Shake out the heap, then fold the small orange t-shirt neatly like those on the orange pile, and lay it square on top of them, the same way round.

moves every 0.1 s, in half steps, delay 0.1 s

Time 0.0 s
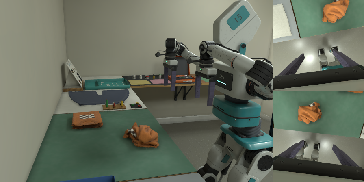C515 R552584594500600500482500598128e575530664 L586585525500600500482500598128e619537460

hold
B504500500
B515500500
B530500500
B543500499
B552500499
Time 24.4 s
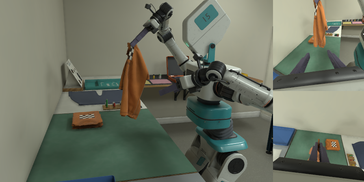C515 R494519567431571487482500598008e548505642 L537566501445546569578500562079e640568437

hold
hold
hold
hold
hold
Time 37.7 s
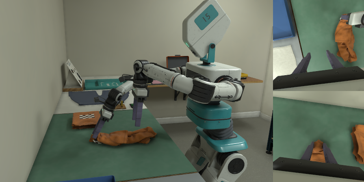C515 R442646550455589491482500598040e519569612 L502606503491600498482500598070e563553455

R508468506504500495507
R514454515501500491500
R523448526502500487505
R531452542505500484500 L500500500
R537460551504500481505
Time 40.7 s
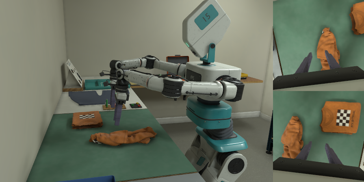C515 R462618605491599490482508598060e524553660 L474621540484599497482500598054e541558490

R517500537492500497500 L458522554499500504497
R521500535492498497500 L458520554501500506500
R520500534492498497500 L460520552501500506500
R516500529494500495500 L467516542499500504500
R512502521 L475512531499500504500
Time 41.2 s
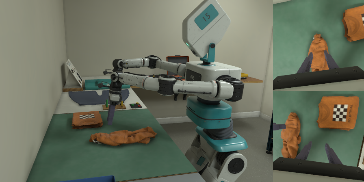C515 R467618615493598483481516597060e530554672 L463627554481598497482500598051e538562513

R506500509498500499500 L487506515
R502500501
hold
R500500500 L498500499
L498502499500500500497
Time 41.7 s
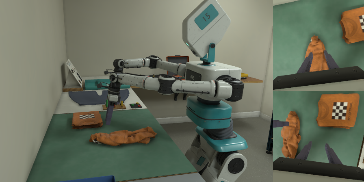C515 R468618617495598482481517597060e532555675 L460628557480598496482500598051e539564522

L497508500
L496518505
L494522505
L495516504499500502497
hold
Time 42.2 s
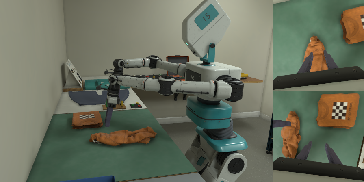C515 R468618617495598482481517597060e532555674 L459632558480598496482500598046e539565526

L500500500500500500500
hold
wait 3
L500500500500500500484
hold
hold
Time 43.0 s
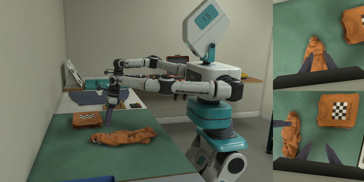C515 R468618617495598482481517597060e532555674 L459632558480598496482500598046e539566526

hold
hold
hold
L500500500500500500490
hold
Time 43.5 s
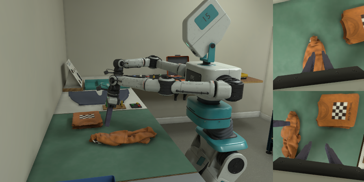C515 R468618617495598482481517597060e532555674 L459632558480598496482500598021e539566526

hold
hold
L500500500500500500480
hold
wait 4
L496508502499500504510
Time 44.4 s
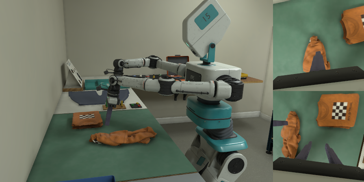C515 R468618617495598482481517597060e532555674 L459632558480598496482500598000e539566526

L492518504499500509530
L488530506497500515500
L486538509497500518530e496512475
L489542509498500516500
L493542507499500512500
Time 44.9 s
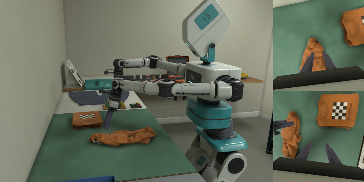C515 R468618617495598482481517597060e532555674 L457638560470595494482500598040e539568521

L495542504
L499542502
L500534500
L500524500
L500512500
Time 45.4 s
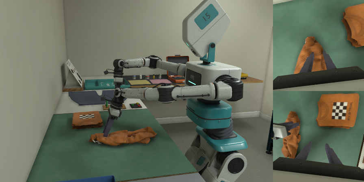C515 R468618617495598482481517597060e532555675 L456649561465594494482500598040e539574521

hold
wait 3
L500500500500500500490
hold
hold
hold
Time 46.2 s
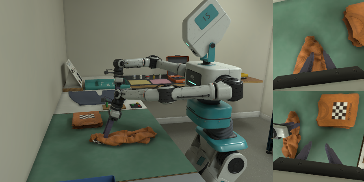C515 R468618617495598482481517597060e532555675 L456651561465593493482500598031e539575522

hold
hold
L500500500500500500490
hold
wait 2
L500502500500500500490
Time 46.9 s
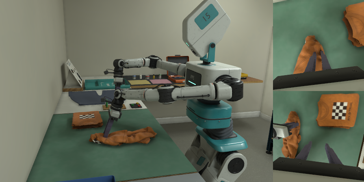C515 R468618617495598482481517597060e532555675 L456651561465593493482500598020e539575522

L500502500500500500490
L500500500500500500495
L500500500500500500495
hold
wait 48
R499502494 L500490497500502500500
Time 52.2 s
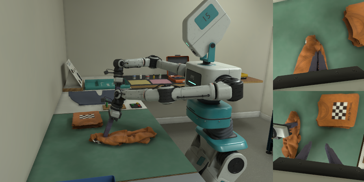C515 R468618617495598482481517597060e532555675 L456651560465593493482500598003e539575522

R498502489 L501476491500504500500
R499504482 L503462485502506501500
R498506476 L503454482502508501500
R498506476500498500500 L504452481500510500500e496466458
R498506476500498500497e490496483 L506456478497514498500
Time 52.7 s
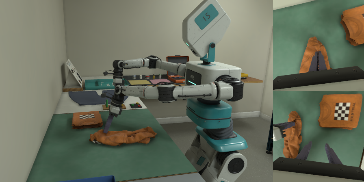C515 R468619612495598482481517597060e530555672 L456642557464593496487499599003e538571514

R498506476502500501500e492494487 L508468471494518495500
R496504475e492498487 L512480467492522494500
R498510476502500501497e490500483 L513490465491526496500
R498508476502500501500 L511488464491526496500
R496506475500500503500 L513486462489524495500
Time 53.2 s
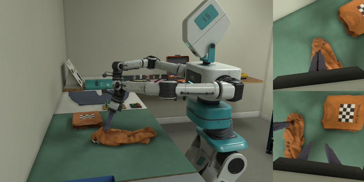C515 R467621606494598483481515597056e528555668 L459635549466594497508507599003e538564503

R496506475502500504500 L513486465489524495500
R498508476 L513486465489526495500
R498508476502500501496 L513486462489526495500
R496506478 L511490464490524493500
R498506476502502501500 L512496467492524494500
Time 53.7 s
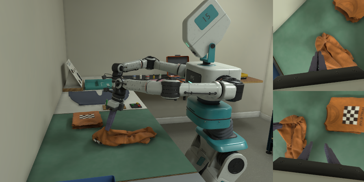C515 R466623599492598485480514597052e525555663 L463631538470595495532516593003e540561494

R498508476 L512504469491524496500
R496508475502500501500 L511510471491526496500
R495506476502500504500 L511512471491526496500
R498506476502500504496 L511512471491526496500
R498506476 L513512472491526496500
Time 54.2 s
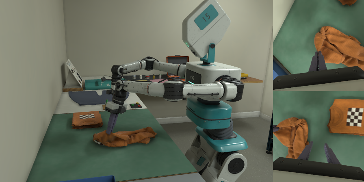C515 R465625592490599486481511597052e523555657 L466633530472596493555521581003e542561487

R498508476502500501495 L512512469492524497500
R498508476 L511512471492526497500
R498506476502500501500 L511512471491526496500
R496506478502500501500 L511512471491524496500
R496508478502500501500 L511510471491524496500
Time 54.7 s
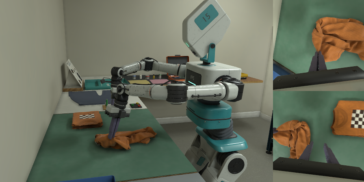C515 R465627585489599488481510598047e520556651 L469636522474596492574525563003e544562480

R497506480 L508508476492520497500
R498504486500500503500 L506506485497514498500e505494489
R499502494500500503497 L503504492498508499500
hold
R500498500500500500497
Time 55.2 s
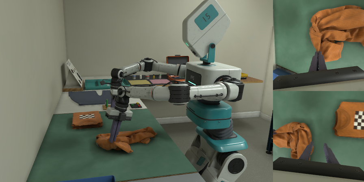C515 R464628582488599489481508598047e519556648 L471638517475596491583526550003e546562476

R498498499500500500497
hold
hold
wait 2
R500508493501500498500
R497518483503500500497
